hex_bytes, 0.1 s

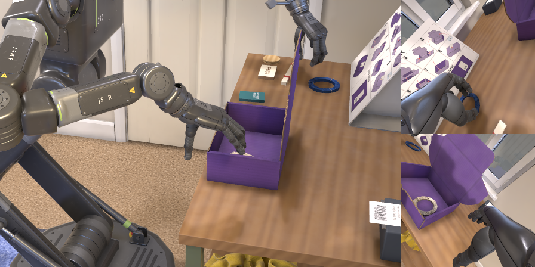R 44 749 1216, 13 99 2, 97 -14 19, 95, tips 15 -8 124, 21 102 126, 4 102 126, -13 102 121, -28 100 105. L 336 803 1831, 0 100 -1, -71 0 71, 36, tips 15 -21 124, 24 -73 126, 6 -73 125, -10 -40 66, -21 -39 59. Base. Camera 1662, 1 50 86, 100 -2 0

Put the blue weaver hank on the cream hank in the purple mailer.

80080080080080080003780080080080080080080080080080080080080080080075681386D7F68047D89EF800800800800800800800800800800800800800800800800800800
